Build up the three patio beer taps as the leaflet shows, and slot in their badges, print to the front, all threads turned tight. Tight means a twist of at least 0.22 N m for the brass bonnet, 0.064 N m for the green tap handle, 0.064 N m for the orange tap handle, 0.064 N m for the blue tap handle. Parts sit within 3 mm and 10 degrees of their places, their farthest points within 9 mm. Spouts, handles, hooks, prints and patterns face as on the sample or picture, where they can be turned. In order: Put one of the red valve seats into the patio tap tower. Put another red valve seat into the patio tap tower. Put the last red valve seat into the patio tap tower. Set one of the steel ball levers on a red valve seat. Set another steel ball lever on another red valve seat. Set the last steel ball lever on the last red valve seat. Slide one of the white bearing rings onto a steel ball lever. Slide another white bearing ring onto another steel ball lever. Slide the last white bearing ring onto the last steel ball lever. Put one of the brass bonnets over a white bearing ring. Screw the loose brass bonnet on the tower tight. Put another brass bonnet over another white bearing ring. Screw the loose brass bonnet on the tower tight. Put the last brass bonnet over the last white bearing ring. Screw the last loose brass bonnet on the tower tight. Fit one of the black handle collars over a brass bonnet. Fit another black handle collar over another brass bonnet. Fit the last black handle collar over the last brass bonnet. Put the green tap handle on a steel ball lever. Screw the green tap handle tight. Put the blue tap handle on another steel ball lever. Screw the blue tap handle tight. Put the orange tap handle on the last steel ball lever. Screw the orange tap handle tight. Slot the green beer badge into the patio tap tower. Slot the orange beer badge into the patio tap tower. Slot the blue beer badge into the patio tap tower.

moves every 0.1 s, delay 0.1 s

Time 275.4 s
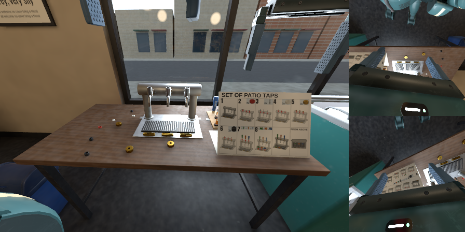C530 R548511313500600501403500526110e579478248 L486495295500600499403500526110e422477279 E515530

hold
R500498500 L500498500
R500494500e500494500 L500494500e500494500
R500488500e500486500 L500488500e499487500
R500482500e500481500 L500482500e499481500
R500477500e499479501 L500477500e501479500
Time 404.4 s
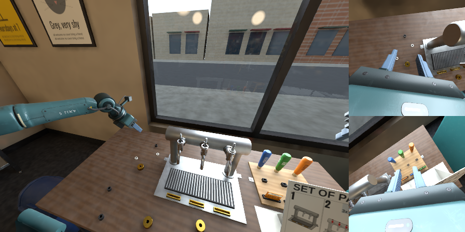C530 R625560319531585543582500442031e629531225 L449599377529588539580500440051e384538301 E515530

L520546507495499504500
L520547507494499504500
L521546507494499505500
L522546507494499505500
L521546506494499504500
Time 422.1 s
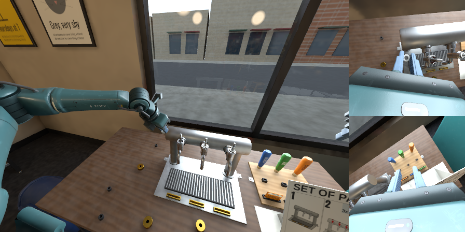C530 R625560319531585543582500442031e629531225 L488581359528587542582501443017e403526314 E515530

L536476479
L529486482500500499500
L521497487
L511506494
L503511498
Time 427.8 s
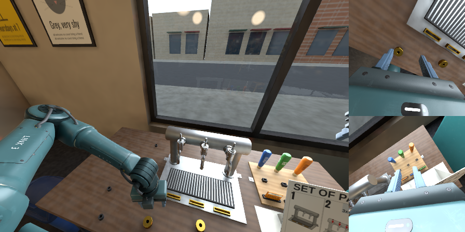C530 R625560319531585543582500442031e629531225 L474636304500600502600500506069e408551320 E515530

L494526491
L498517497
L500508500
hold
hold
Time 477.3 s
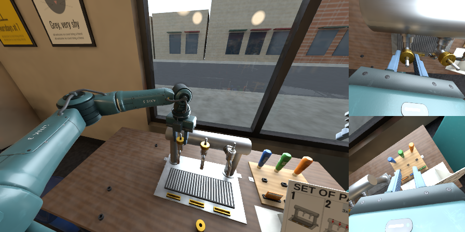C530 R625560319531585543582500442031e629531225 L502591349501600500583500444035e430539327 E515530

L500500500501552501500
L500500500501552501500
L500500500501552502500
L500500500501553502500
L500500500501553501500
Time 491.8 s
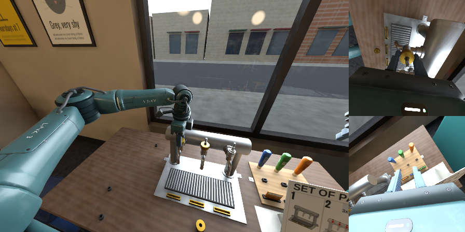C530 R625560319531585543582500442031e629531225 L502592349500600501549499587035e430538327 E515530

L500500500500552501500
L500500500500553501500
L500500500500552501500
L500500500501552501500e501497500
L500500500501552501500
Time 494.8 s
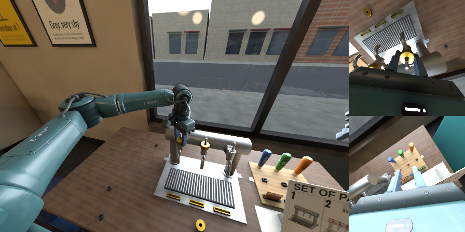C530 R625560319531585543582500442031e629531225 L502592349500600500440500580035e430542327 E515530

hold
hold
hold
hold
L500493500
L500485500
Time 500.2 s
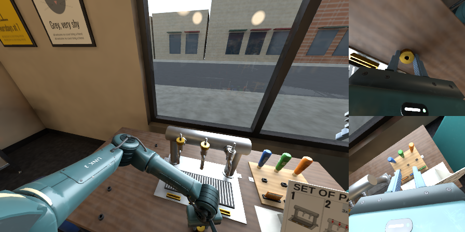C530 R625560319531585543582500442031e629531225 L520653297500600500400500492035e454574322 E515530

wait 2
L500493500
L500485501500499500500
L501473503500495500500
L503462505500490500500
L505454509500486500500
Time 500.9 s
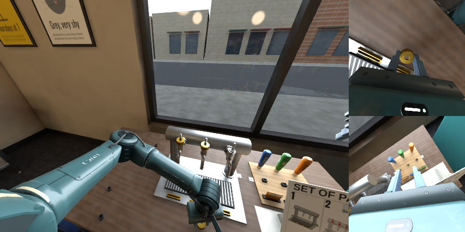C530 R625560319531585543582500442031e629531225 L521642298500600501401500484035e453569324 E515530

L506451513500483500500
L507450516500482500500
L508451516500482500500
L509452516500482500500
L509454516500481500500
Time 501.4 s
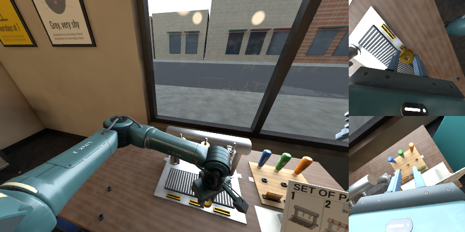C530 R625560319531585543582500442031e629531225 L525615306500600501412501453035e453556327 E515530

L510455517500481500500
L511455517500482500500
L513456518500482500500
L514457518500481500500
L516458519500481500500
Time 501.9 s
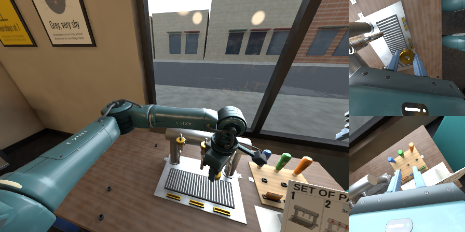C530 R625560319531585543582500442031e629531225 L531591315500600501433500425035e458544327 E515530

L519459521500482500500
L524461524500482500500
L528465526500482500500
L530476527501484500500
L531487526501486499500
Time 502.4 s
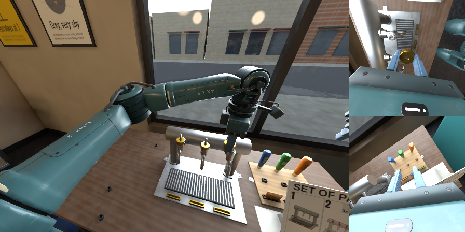C530 R625560319531585543582500442031e629531225 L545572328499600500461500408035e472533321 E515530

L526500520501489499500
L518511514501492500500
L509516508501496500500
L503515503
L500509501
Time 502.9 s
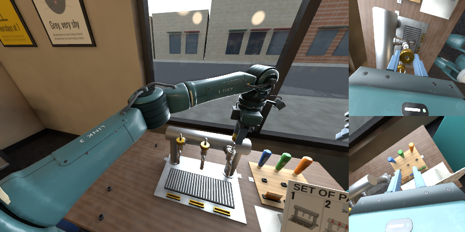C530 R625560319531585543582500442031e629531225 L553576335500600501473500404035e481534317 E515530

hold
hold
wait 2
L499501501
L499502503
L499504502
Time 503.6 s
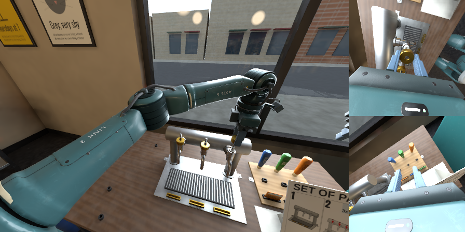C530 R625560319531585543582500442031e629531225 L553577335500600501473501404035e481535317 E515530

L500506501
L500510500
L500512500
L500513500
L500513500
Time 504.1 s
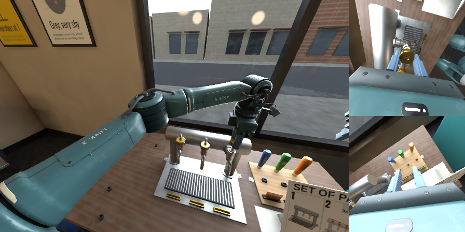C530 R625560319531585543582500442031e629531225 L553582336500600501473501404035e480537318 E515530

L500514500
L500514500
L500513500
L500512500
L500510500
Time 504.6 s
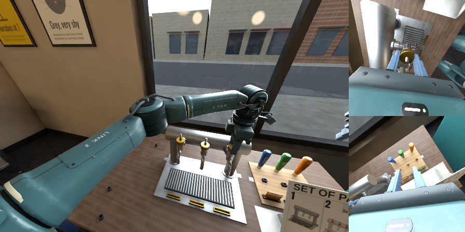C530 R625560319531585543582500442031e629531225 L553590336500600501473501404035e480541319 E515530

L500507500
hold
L500503500
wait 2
L500503500500523500500
L500503501500546500500
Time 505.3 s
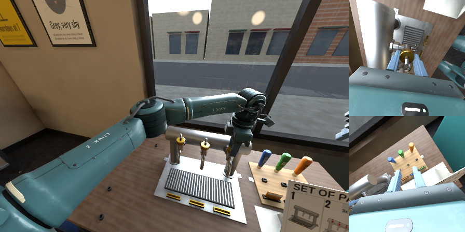C530 R625560319531585543582500442031e629531225 L553591336500600501470500405035e480542319 E515530

L500503501500555501500
L501503501501556501500
L501503501501557501500
L501502501500557501500
L501502501500557501500
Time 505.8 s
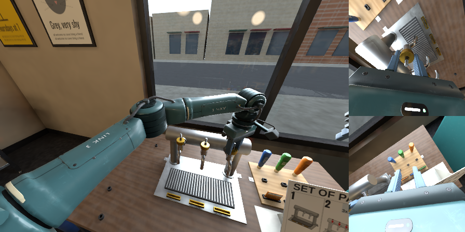C530 R625560319531585543582500442031e629531225 L553591336500600501403500475035e480542319 E515530

L501502500501557501500
L501502500501557501500
L501502500501557501500
L501501500501557501500
L501501500501553501500
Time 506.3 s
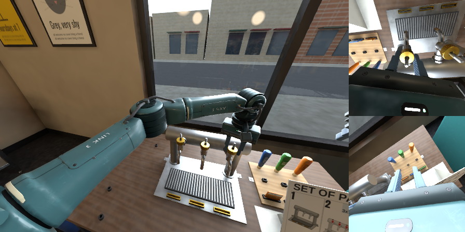C530 R625560319531585543582500442031e629531225 L553591336501600501430500571035e480542319 E515530

L501501500501533501500
L501501500500513501500
hold
hold
L501501500501500500513
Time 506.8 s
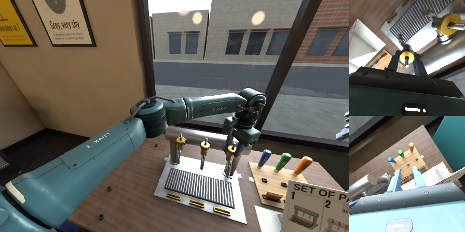C530 R625560319531585543582500442031e629531225 L553591336500600500464500593035e480542319 E515530

hold
hold
hold
L500500500500496500500
L500500500499478500500
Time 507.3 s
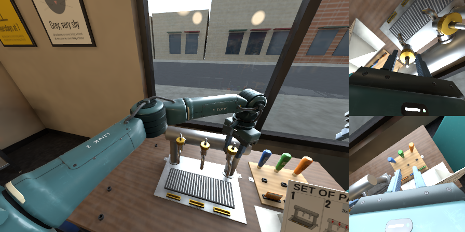C530 R625560319531585543582500442031e629531225 L553591336500600501463499593048e480542318 E515530

L500500500499458499500
L500500500500448499500
L499500500500447499500
L500500500500447499500
L500500500499446499500
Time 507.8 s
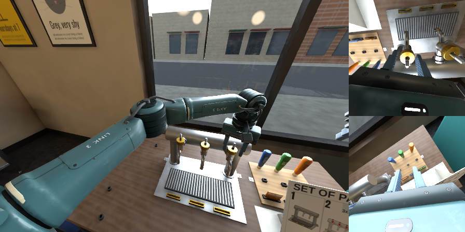C530 R625560319531585543582500442031e629531225 L553591336500600501407500538048e480541319 E515530

L500500500499446499500
L500500500500446499500
L500500501500446499500
L500500500500447499500
L500500500499447499500
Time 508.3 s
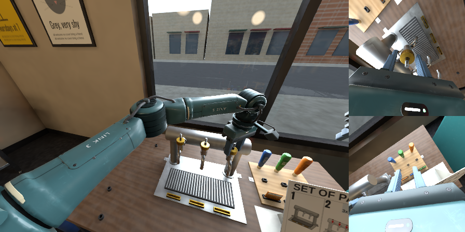C530 R625560319531585543582500442031e629531225 L553591336500600501419501442048e480541319 E515530

L500500500499446499500
L500500500499446499500e499502500
L500500500500446500500
L499500500500446500500
L500499500500446499500
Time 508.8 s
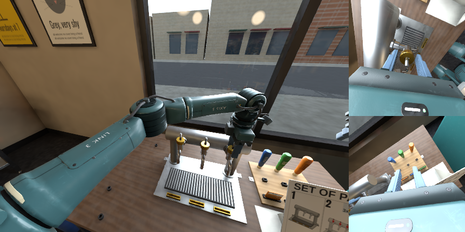C530 R625559319531585543582500442031e629531225 L553591336500600501505501400048e480541318 E515530

L500500500500447499500
L500500500500447499500
L500500500499446499500
L500500500499446499500
L500500500500446499500
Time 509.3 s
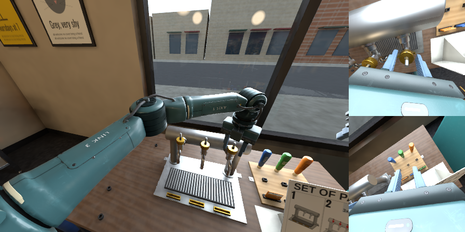C530 R625559319531585543582500442031e629531225 L553590336500600500587500450048e480540318 E515530

L500500500500446499500e501504501
L499500500500447499500
L499501500499447499500
L500501500499446500500
L500500500499446500500
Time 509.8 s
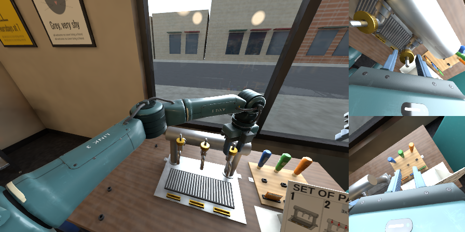C530 R625561319531585543582500442031e629531225 L553592336500600501589499546048e480543319 E515530

L500500500500446499500
L500500500500450499500
L500500500500469500500
L500500500500489500500
L500500500500498500500
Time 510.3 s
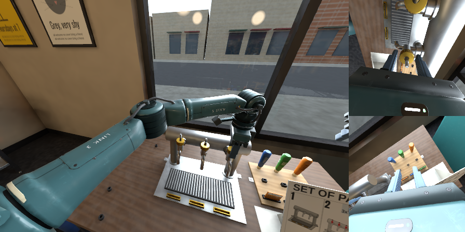C530 R625561319531585543582500442031e629531225 L553592336500600501531499595048e480542319 E515530

hold
L500500500500500500477
hold
hold
hold
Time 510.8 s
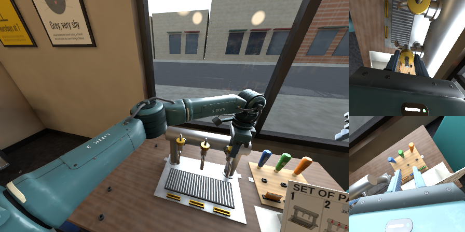C530 R625561319531585543582500442031e629531225 L553592336500600501530499595035e480542319 E515530

L500500501500504500500
L500500501500523500500
L500500501500542501500
L500500501501552501500
L500500501501554501500
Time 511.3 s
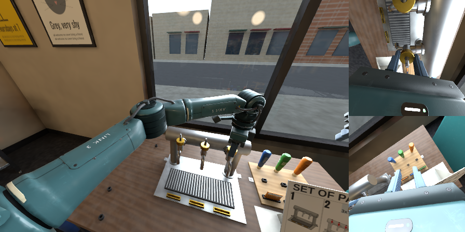C530 R625561319531585543582500442031e629531225 L553592336500600500566500575035e480542319 E515530

L500500501501554501500
L500500501501554501500
L500500501500554501500
L500500501500553501500
L500500501501553501500
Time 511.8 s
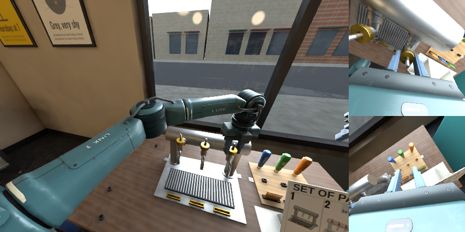C530 R625561319531585543582500442031e629531225 L553592336500600500599500484035e480542319 E515530

L500500501501554501500
L500500501501554501500
L500500501501554501500
L500500501501554501500
L500500501502554501500
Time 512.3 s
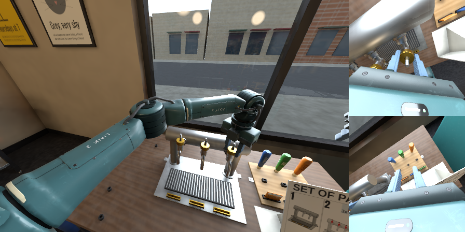C530 R625561319531585543582500442031e629531225 L553592336500600500540499408035e480542319 E515530

L500500501502554501500
L500500501501554501500
L500500501501554501500
L500500501501554501500
L500500500501553501500
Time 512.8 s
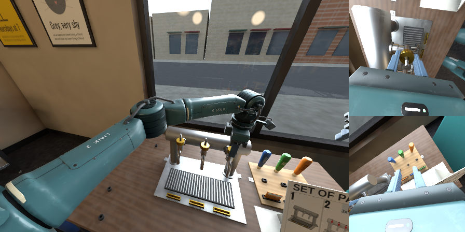C530 R625561319531585543582500442031e629531225 L553592336500600500444500417035e480542319 E515530

L500500500501553500500
L500500500501554500500
L500500500501554501500
L500500500501554501500
L500500500500554501500
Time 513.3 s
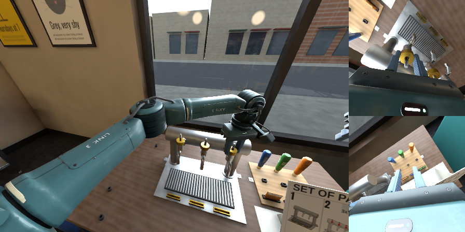C530 R625561319531585543582500442031e629531225 L553592336500600501400500502035e479542319 E515530

L500500500500554501500
L500500500501554501500
L500500500501554502500
L500500500501550502500
L500500500501531501500
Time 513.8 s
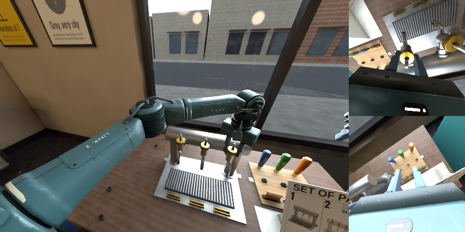C530 R625561319531585543582500442031e629531225 L553592336500600500447500585035e480542319 E515530

L500500501501512500500
hold
hold
L500500501501499500513
hold
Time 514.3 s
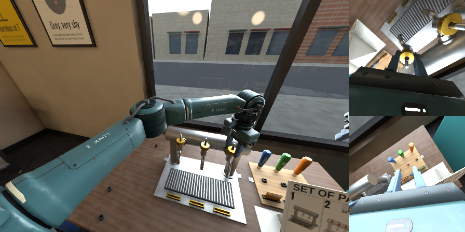C530 R625561319531585543582500442031e629531225 L553592336500600500464500593035e480542319 E515530

hold
hold
L500500499500497500500
L500500499500478500500
L500500500500458500500
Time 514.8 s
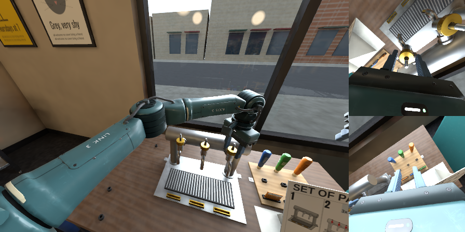C530 R625561319531585543582500442031e629531225 L553592336500600501458500591048e480542319 E515530

L500500500499448499500e501503500
L500500500499447499500
L500500500500446499500
L500499500500446499500
L500500500499446499500
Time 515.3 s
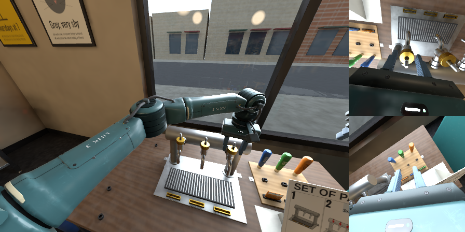C530 R625560319531585543582500442031e629531225 L553591336500600501402500518048e480541319 E515530

L500500500499447499500
L500500500500447500500
L500500500500446500500
L500500500500446499500
L500500500500446499500
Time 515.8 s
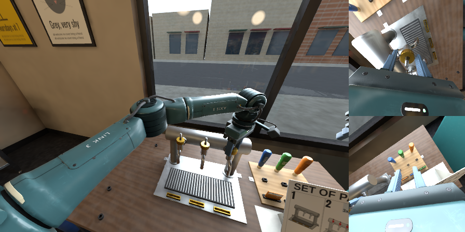C530 R625560319531585543582500442031e629531225 L553591336500600501432500427048e480541318 E515530

L500500500500446499500
L500500500500447499500
L500501500499447499500
L500501500499446499500
L500500500500446499500
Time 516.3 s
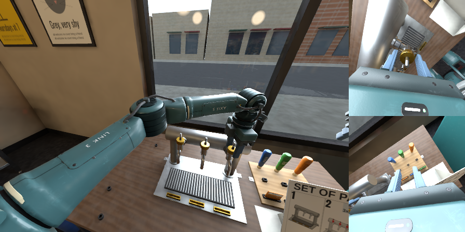C530 R625560319531585543582500442031e629531225 L553591336500600500524500403048e480541318 E515530

L500500500500446499500e499502501
L500500500500446499500
L500500500500447499500
L500500500500447499500
L500500500499446499500
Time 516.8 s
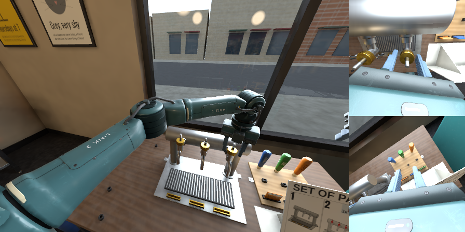C530 R625561319531585543582500442031e629531225 L553592336500600501595500468048e480542319 E515530

L500500500499446499500
L500500500499446500500
L500500500500446500500
L500500500500447499500
L500500500500447499500
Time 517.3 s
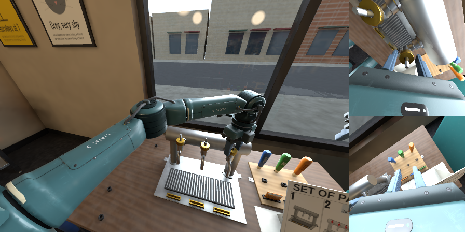C530 R625561319531585543582500442031e629531225 L553592336500600501578500563048e480542319 E515530

L500500500499450499500
L500499499500468500500
L500499500500488500500
L500500500
hold
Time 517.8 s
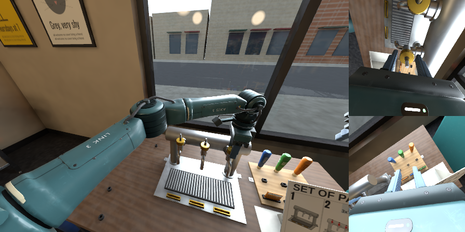C530 R625561319531585543582500442031e629531225 L553592336500600501530499595048e480542319 E515530

L500500500500501500477
L500500500
hold
hold
hold
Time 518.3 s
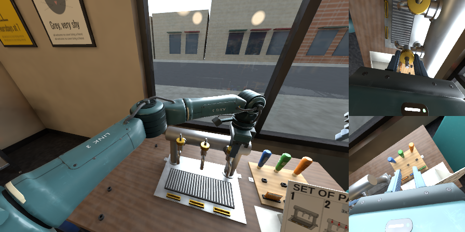C530 R625561319531585543582500442031e629531225 L553592336500600500531500595035e480542319 E515530

hold
L500500501500503500500
L500500501500522500500
L500500501501542500500
L500500501501552501500
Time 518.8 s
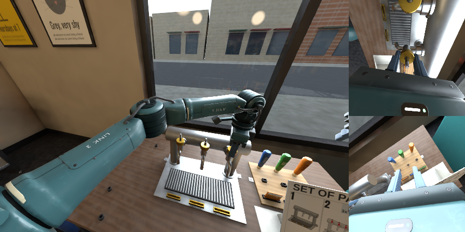C530 R625561319531585543582500442031e629531225 L553592336500600500559500581034e480542319 E515530

L500500501501554501500
L500500501501554501500
L500500501501554501500
L500500501501553501500
L500500501500553501500
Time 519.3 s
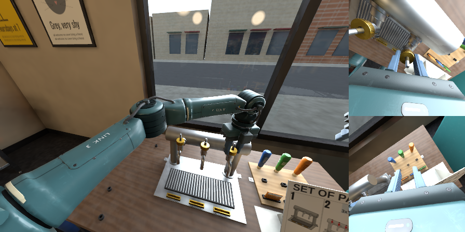C530 R625561319531585543582500442031e629531225 L553592336500600501600500494034e480542319 E515530

L500500501500554501500
L500500501501554501500
L500500501501554501500
L500500501501554501500
L500500501501554501500
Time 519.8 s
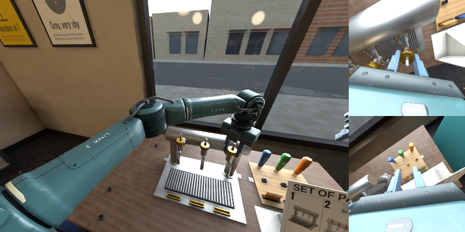C530 R625561319531585543582500442031e629531225 L553592336501600500549499413034e480542319 E515530

L500500501502554501500
L500500501502554501500
L500500501502554501500
L500500501501553501500
L500500501502553501500
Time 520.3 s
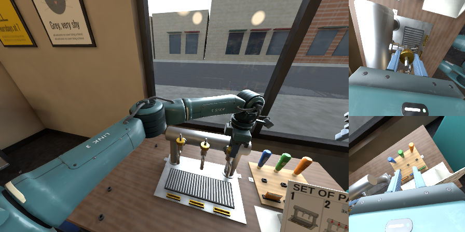C530 R625561319531585543582500442031e629531225 L553592336500600500453500412034e480542319 E515530

L500500501502554501500
L500500501501554501500
L500500501501554501500e500503499
Re500501500 L500500501501554500500
L500500501501554501500
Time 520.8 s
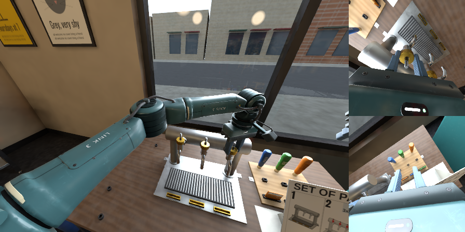C530 R625559319531585543582500442031e629531225 L553591336500600500400500492034e480541319 E515530

L500500501501554501500
L500500501501554501500
L500500501501553501500
L500500501501553501500
L500500501501550502500
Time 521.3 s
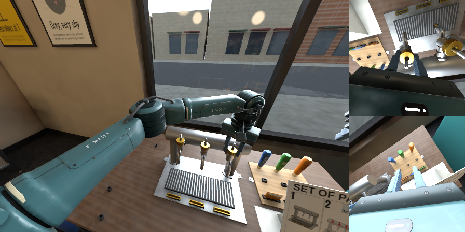C530 R625560319531585543582500442031e629531225 L553592336501600500439501579034e479542319 E515530

L500500501501532501500
L500500501501512501500
hold
hold
L500500501501500500513
hold
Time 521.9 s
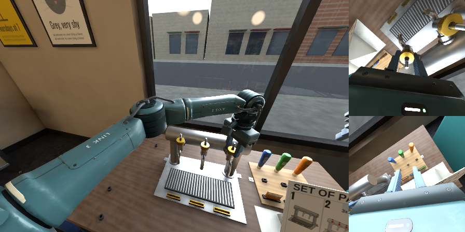C530 R625560319531585543582500442031e629531225 L553592336500600500464500593034e480542319 E515530

hold
hold
L500500499500496501500
L500500499500476500500e502504500
L500500500500456499500
